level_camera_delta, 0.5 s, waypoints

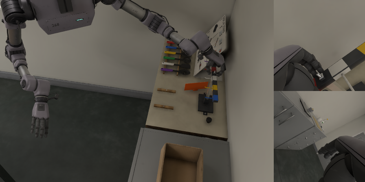R -495 1033 721, -23 85 -47, 42 -35 -84, 96, tips 15 -12 123, 26 105 124, 5 106 125, -16 106 122, -40 102 103. L 413 901 995, 2 100 -2, -98 2 19, 33, tips 15 -24 124, 23 -72 125, 5 -72 125, -12 -41 60, -28 -39 54. Base. Camera 1148, -1 72 69, 100 1 0

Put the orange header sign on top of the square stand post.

R500500500 L499480501501500500505t500503500i500499500m500498500r500501505l500502506 B500500500
